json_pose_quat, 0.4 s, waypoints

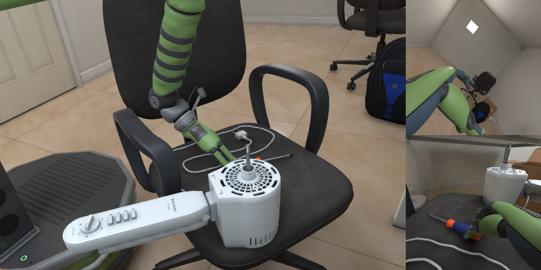R 212 -629 452, 38 -28 -88, -59 -81 0, 21, tips 28 47 145, 24 84 145, 5 82 146. L 533 -87 1014, 38 -88 -27, -92 -36 -12, 118, tips 15 27 141, 23 -110 144, 6 -110 144. Camera -432 -980 987, 72 47 -52, 50 -86 -10
{"right": {"position": [0.212, -0.629, 0.452], "rotation": [0.077, 0.922, -0.300, 0.231], "gripper": 0.021, "thumb": [0.028, 0.047, 0.145], "index": [0.024, 0.084, 0.145], "middle": [0.005, 0.082, 0.146]}, "left": {"position": [0.533, -0.087, 1.014], "rotation": [0.301, 0.638, -0.478, 0.524], "gripper": 0.118, "thumb": [0.015, 0.027, 0.141], "index": [0.023, -0.110, 0.144], "middle": [0.006, -0.110, 0.144]}}

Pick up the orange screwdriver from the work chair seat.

{"right": {"position": [0.211, -0.630, 0.525], "rotation": [0.070, 0.928, -0.293, 0.219], "gripper": 0.004, "thumb": [0.027, 0.083, 0.133], "index": [0.023, 0.064, 0.142], "middle": [0.005, 0.067, 0.143]}, "left": {"rotation": [0.300, 0.638, -0.477, 0.525]}}
